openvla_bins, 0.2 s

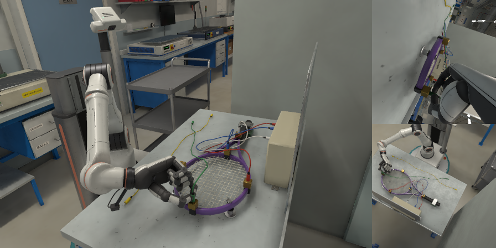R 27 224 750, 86 43 -27, 46 -42 78, 0, tips 22 53 154, 27 78 157, 9 64 89, -14 61 79, -31 60 72. Base. Camera 619, -5 -90 -44

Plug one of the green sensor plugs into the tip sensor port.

128 127 127 128 128 128 0 127 122 130 127 134 130 128 128 128 128 128 128 128 128 128 128 128 128
